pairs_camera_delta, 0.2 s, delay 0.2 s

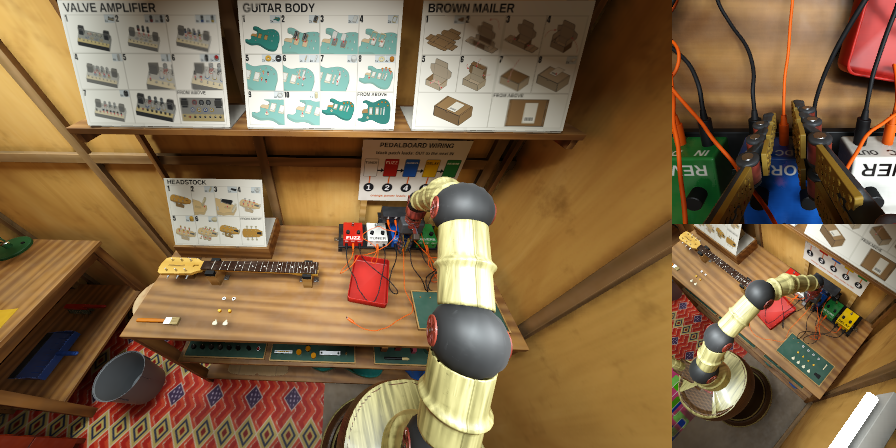R 310 108 1061, 0 69 72, -100 1 -1, 17. Base. Camera 901, 0 -70 -71

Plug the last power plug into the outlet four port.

position x=-1 y=-5 z=-6 | base forward=+0 left=+0 turn_left=+0.0
